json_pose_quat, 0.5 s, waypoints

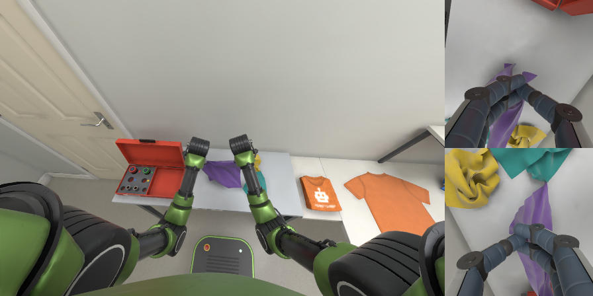R 536 -44 190, 0 0 -100, -99 14 0, 0, tips 0 -1 142, 12 2 144, -12 1 145. L 516 150 178, -1 -1 -100, 95 31 -1, 0, tips 0 6 145, 12 -1 147, -12 -2 147. Base. Camera 107 7 881, 59 5 -81, 8 -100 0
{"right": {"position": [0.536, -0.044, 0.190], "rotation": [0.001, 0.655, -0.755, 0.000], "gripper": 0.000, "thumb": [0.000, -0.001, 0.142], "index": [0.012, 0.002, 0.144], "middle": [-0.012, 0.001, 0.145]}, "left": {"position": [0.516, 0.150, 0.178], "rotation": [0.001, -0.586, -0.810, 0.006], "gripper": 0.000, "thumb": [0.000, 0.006, 0.145], "index": [0.012, -0.001, 0.147], "middle": [-0.012, -0.002, 0.147]}, "base": [0.000, 0.000, 0.000]}

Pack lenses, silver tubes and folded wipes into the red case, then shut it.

{"right": {"position": [0.548, -0.054, 0.221], "rotation": [0.002, 0.655, -0.756, 0.000], "thumb": [0.000, 0.016, 0.131], "index": [0.012, -0.012, 0.136], "middle": [-0.012, -0.015, 0.135]}, "left": {"position": [0.546, 0.145, 0.218], "rotation": [-0.001, -0.597, -0.802, 0.004], "thumb": [0.000, -0.010, 0.137], "index": [0.012, 0.012, 0.140], "middle": [-0.012, 0.011, 0.140]}}
